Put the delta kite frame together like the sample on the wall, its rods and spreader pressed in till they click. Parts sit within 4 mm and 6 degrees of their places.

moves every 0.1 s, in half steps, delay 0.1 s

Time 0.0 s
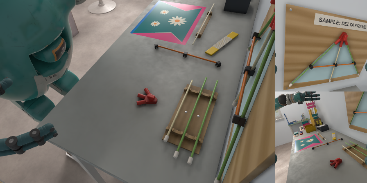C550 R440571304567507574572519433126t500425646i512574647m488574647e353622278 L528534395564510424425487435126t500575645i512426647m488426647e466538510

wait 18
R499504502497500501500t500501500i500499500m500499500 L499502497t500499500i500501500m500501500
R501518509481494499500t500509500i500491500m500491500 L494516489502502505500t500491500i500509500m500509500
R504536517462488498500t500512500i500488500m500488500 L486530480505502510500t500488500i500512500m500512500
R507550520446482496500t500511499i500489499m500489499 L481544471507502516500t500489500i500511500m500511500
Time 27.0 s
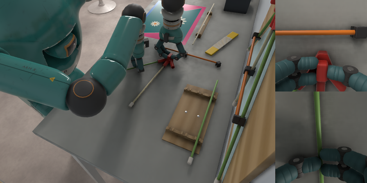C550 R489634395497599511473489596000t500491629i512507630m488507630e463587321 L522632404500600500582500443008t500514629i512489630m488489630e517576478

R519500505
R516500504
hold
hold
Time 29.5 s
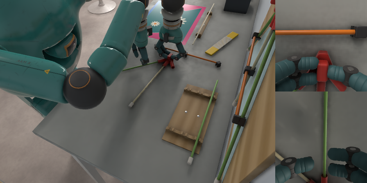C550 R494620392500600509467492594017t500482629i512517631m488516631e464579320 L522631404500600500582500443008t500515630i512489630m488489630e517576478

R570496435487470484500
R572500436487468484500
R570500435484468485500e496476483
R568500434484470485500e496476483
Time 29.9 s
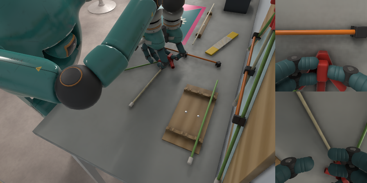C550 R509618378510599501446505584017t500482629i512517631m488516631e463574316 L522631404500600500582500443008t500515630i512489630m488489630e517576478

R570498435484468485500
R570500435484468487500
R570500437481470488500
R570500437481472488500
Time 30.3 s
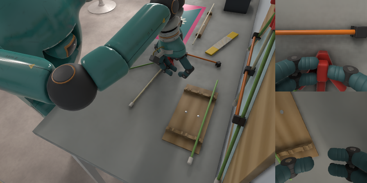C550 R524618363521598493429520568017t500482629i512517631m488516631e462570313 L522631404500600500582500443008t500515630i512489630m488489630e517576478

R564500441483474489500
R554500448485476490500
R543500461488480493500
R532500472489486496500
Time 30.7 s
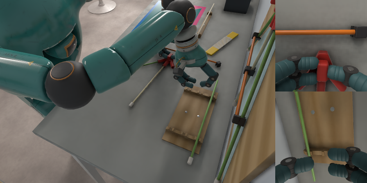C550 R538618350531594485420534549017t500482629i512517631m488516631e462568313 L522631404500600500582500443008t500515630i512489630m488489630e517576478

R517500485
R504500495
hold
hold
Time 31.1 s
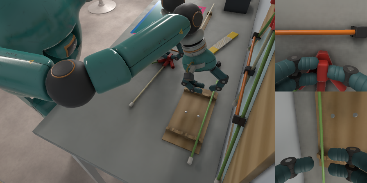C550 R543617346533593483417538542017t500482629i512517631m488516631e462568313 L522631404500600500582500443008t500515630i512489630m488489630e517576478

R507520498
R513540494
R518552492
R518552492
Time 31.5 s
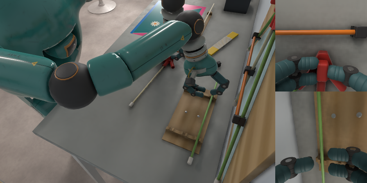C550 R544623345533593483417537542017t500482629i512517631m488516631e463570314 L522631404500600500582500443008t500515630i512489630m488489630e517576478

R516544493501500498500
R510534495
R506518496
hold
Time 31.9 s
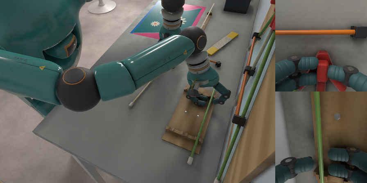C550 R547632344534593483418538543017t500482629i512517631m488516631e463576316 L522631404500600500582500443008t500515630i512489630m488489630e517576478

R500500500
Rt500505500i500496500m500496500
Rt500506500i500495500m500495500
Ri500495500m500495500
Rt500504500i500495500m500495500
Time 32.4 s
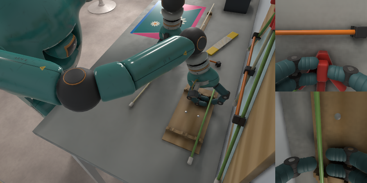C550 R547632344534593483418538542009t500487629i512513631m488513631e463576316 L522631404500600500582500443008t500515630i512489630m488489630e517576478

Ri500495500m500495500
Rt500503500i500495500m500495500
Rt500499500i500495500m500495500
Rt500501499i500498499m500498499 Lt500480486i500517489
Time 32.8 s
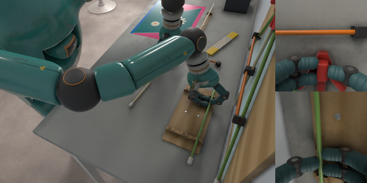C550 R547632344534593483418538543002t500489630i512508631m488508631e463576316 L522631404500600500582500443008t500515630i512489630m488489630e517576478

Rt500507495i500496496m500495496
Rt500512492i500493494m500492494
Ri500492494
Rt500509495i500493497
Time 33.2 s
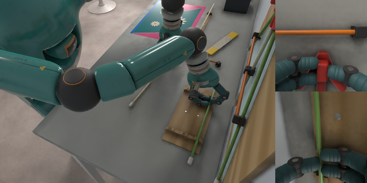C550 R547632344534593483418538543000t500490628i512507630m488507630e463576316 L522631404500600500582500443008t500515630i512489630m488489630e517576478

Rt500510494i500492496
Rm500491495
Rt500511493i500491495
R500498500m500490495
R502480501t500512493i500490495e500480500
R498456499t500512492i500490494m500490494 L499502497500502500500
R484442498502504501500i500489494 L495498485500512500500
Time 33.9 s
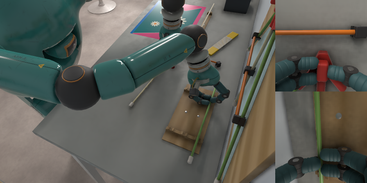C550 R548629344534592483418538542000t500491629i512507630m488506630e463574316 L522631404500600500582500443008t500515630i512489630m488489630e517576478

R462444498506508502500t500513491i500489493m500489493 L489492468500522500500
R433464495507516503500 L484492457500530500500
R405488495511522504500 L481496454500536500500
R393502493513524505500t500514490i500488492m500488492 L481498454500536500500
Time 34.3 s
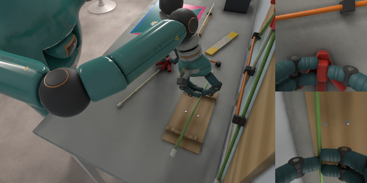C550 R536619343531594484422535551000t500491629i512507630m488507630e460569309 L519631397500600501570500429008t500514630i512489630m488489630e519577472

R393502493511526504500 L481498454500536500500
R393504495510526506500t500516489i500486492m500486492e459504441 L482500452499536502500
R391504494512526507500 L484500453497536501500
R391506492512526509500 L483498455498536499500
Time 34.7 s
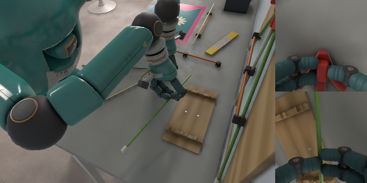C550 R512619342526596487432528568000t500491629i512507631m488506631e451570294 L515631386499600500548501412008t500514630i512489630m488489630e522580461

R393504493510526508500t500517487i500485490m500485490 L481498454500536500500
R393504495510526508500 L481500454500536500500e504496452
R393504495510526508500 L481500454500536500500
R394508495510526508500t500518486i500484489m500484489 L481500454500536500500
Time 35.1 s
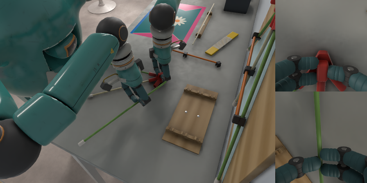C550 R488620341519598490446519582000t500491629i512506631m488506631e441572284 L511630376500600500522500402008t500514630i512489630m488489630e523581450

R399512495509526510500 L481500454499534502500
R416522495511522515500t500519485m500484488 L483500455499534502500
R434532498512518520500 L483500455500536500500
R453536499510514519500t500519484i500483488m500483488 L482500452500536500500
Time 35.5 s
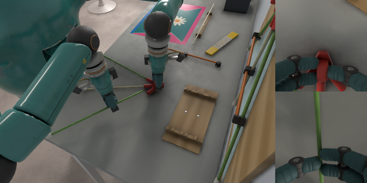C550 R468624340510599495460509591000t500491629i512507631m488506631e431575276 L507630366500600500495500400008t500514630i512489630m488489630e522581439

R468532498509510516500 L481500454500536500500
R485520501505504510500 L483506461500532500500
R496506500 L488510470497524501500
L494508483497512501500
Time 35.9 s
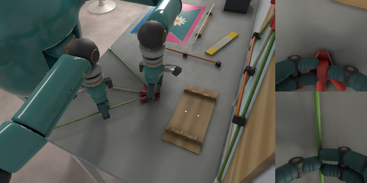C550 R462629340500600499465501594000t500491629i512506631m488506631e428579274 L503631357500600500470500405008t500514630i512489630m488489630e520581429

L498504495500504500500
hold
hold
R502516501500502500500t500521483i500482487m500482487e500502500
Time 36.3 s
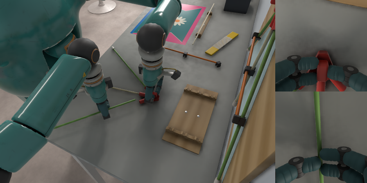C550 R462629340500600499465501594000t500491629i512506631m488506631e428579274 L503631355500600500466500406008t500514630i512489630m488489630e520581427

R501530503
R503526503500502500500t500521482m500481486
R506516502i500481486
R510506502
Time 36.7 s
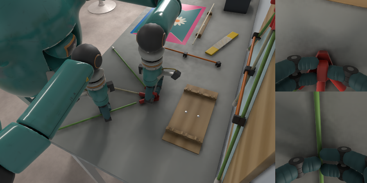C550 R462634340500600499466501594000t500491629i512507631m488506631e428580275 L503631355500600500466500406008t500514630i512489630m488489630e520581427

R514502503
R517500507
R521500508
R526500510
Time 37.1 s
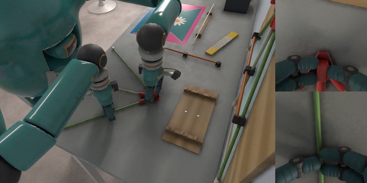C550 R466635342500600499466501594000t500491629i512507631m488506631e430581276 L503631355500600500466500406008t500514630i512489630m488489630e520581427

R528500511
R527500508
R525500508
R521500508
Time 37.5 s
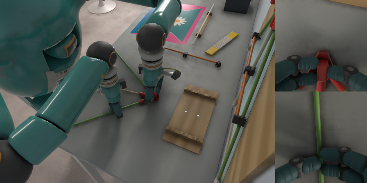C550 R471635344500600499466501594000t500491629i512507631m488506631e434582279 L503631355500600500466500406008t500514630i512489630m488489630e520581427

R519500507
R515500506
hold
hold
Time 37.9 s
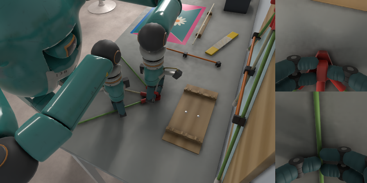C550 R473635344500600499466501594000t500491629i512506631m488506631e436582281 L504631356500600500466500406008t500514630i512489630m488489630e520581427

R502500501
R493500497
R487500495
R487500495
R491502496
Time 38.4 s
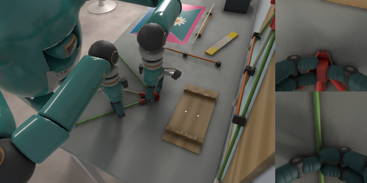C550 R472634344501600499466501594000t500491629i512506631m488506631e435582279 L503631355500600500466500406008t500514630i512489630m488489630e520581427

hold
hold
R498500499t500516487i500485490m500485490 L505502504t500484490i500513493m500513492
R500500500t500506496i500495497m500495497 L505500504t500494497i500505498m500505498
Rt500499500i500501500m500501500 Lt500501500i500499500m500499500
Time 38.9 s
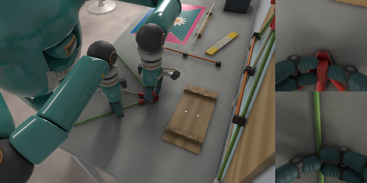C550 R471634344500600499466501594000t500491629i512506631m488506631e434582279 L502631355500600500466500406008t500514630i512489630m488489630e520581427

R500500500t500498500i500502500m500502500 Lt500502500i500498500m500498500
R500498500t500497500i500503500m500503500 L504498501t500503500i500497500m500497500
R500490500t500496500i500504500m500504500 L502490501t500504500i500496500m500496500
R500470500t500492500i500509500m500509500 L501470503t500508500i500492500m500492500
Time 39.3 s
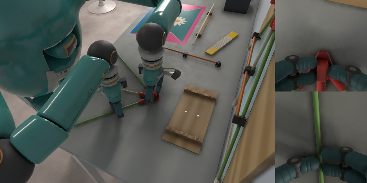C550 R471634344500600499466501594003t500488630i512509631m488509631e435582279 L503631355500600500466500406014t500518630i512486631m488486631e520581427

R501448498t500495500i500507500m500507500 L502450505t500505500
R507432492499500497500t500497500 L511442521503502499500i500495500m500495500e508458514
R516426481498500495500 L521446545505506498500t500495499i500501500m500501500e511444537
R532432463497500490500 L532466566506508496500t500490497i500506498m500506498e512456556
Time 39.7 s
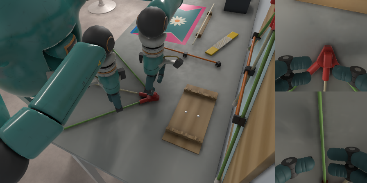C550 R473622342502600498466502594016t500483630i512516631m488516631e435576279 L505620359501600501465501406026t500523630i512479631m488479631e521575428

R545444445496500483500 L540488580508508497500t500495500i500503500m500503500e510480568
R554454433495500481500 L543500588510508497500t500494498i500504498m500504498e507490580
R559460431493500480500 L543502588508510497500t500489494i500509496m500509496
R559464431493500480500 L542504589510510497500t500500499i500502500m500502500
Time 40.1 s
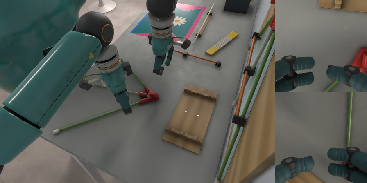C550 R483610330514599495467509594017t500482630i512516631m488516631e430568275 L513618377504600506459507409013t500514628i512484629m488484629e523569443

R557462430493500478500 L543500588510510497500t500506503i500497502m500497502
R555464431493500478500 L542502585508510497500i500495503
R553468437493500480500 L540502580508508497500
R548472443494500483500e482488491 L534502571508506497500
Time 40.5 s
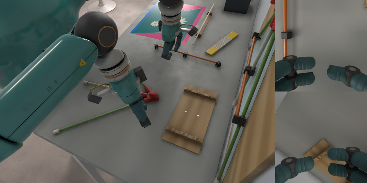C550 R496602314529595490469519593017t500482630i512516631m488516631e425565272 L523618396507599512453514413016t500517629i512484630m488484630e522567461

R540474451495500485500e489486496 L530502561507506498500
R530478460494500487500 L522502547507506498500
R524484473495500490500 L519500535
R512494485 L510500519
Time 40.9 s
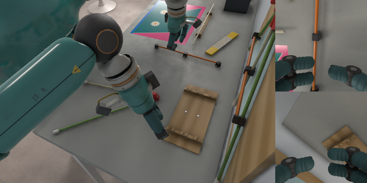C550 R504596304539591487471526592017t500482630i512516631m488516631e422563271 L529618408510598516449519416017t500518630i512484631m488483630e519565472

R504498495
L500500500
hold
L500504500
L503520503500502500500
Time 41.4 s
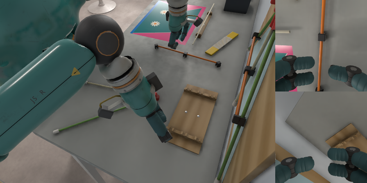C550 R505596303540591486471526592017t500482630i512516631m488516631e422563271 L530618410510598516449519416017t500518630i512484631m488483630e519565474

L505540504
L506550507
L508552507
L508544507
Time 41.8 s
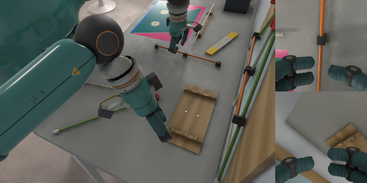C550 R505596303540591486471526592017t500482630i512516631m488516631e422563271 L531626411510598516449519416017t500518630i512484631m488483630e518568475

L505532504
L503518503501502498500
hold
L500500500500500500500
